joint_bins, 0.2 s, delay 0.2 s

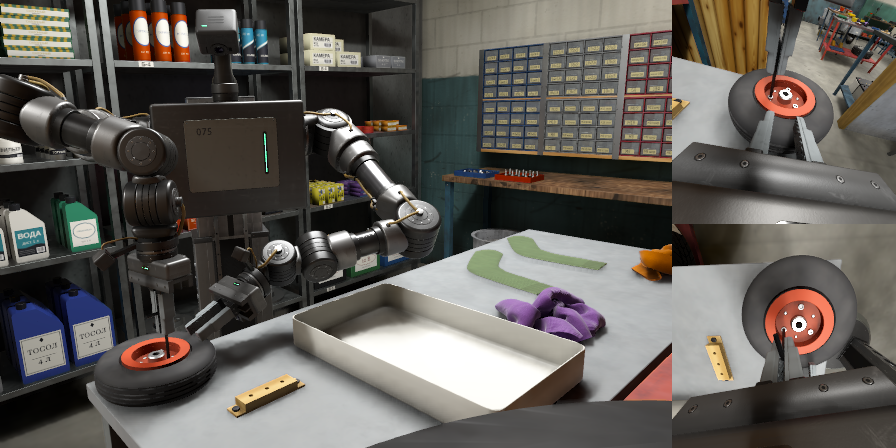R joints 105 22 -114 100 -70 10 41, 532 -176 105, 1 0 -100, -81 -58 -1, 4. L joints 57 19 -94 109 -2 -34 -117, 476 -123 64, 42 -82 -39, -89 -45 0, 28. Torso joints 697. Base. Camera 1403 -138 460, -93 28 -23, 30 95 -3

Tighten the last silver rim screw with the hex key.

127 129 130 128 127 127 209 0 128 128 128 128 128 128 128 66 128 128 128 128
